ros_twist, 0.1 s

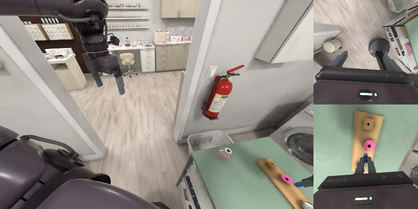R 547 -499 956, 1 0 -100, 79 -61 0, 11. L 357 365 1312, 0 0 -100, 0 -100 0, 110. Base. Camera 130 37 1532, 66 35 -66, 47 -88 0

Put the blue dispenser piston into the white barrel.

right_twist: {linear: {x: 0.012, y: 0.229, z: 0.068}, angular: {x: 0.00, y: 0.00, z: 0.00}}
right_gripper: {position: 0.000}
left_twist: {linear: {x: -0.002, y: 0.005, z: -0.001}, angular: {x: 0.00, y: 0.00, z: 0.00}}
left_gripper: {position: 0.110}
cmd_vel: {linear: {x: 0.000, y: 0.000}, angular: {z: 0.00}}
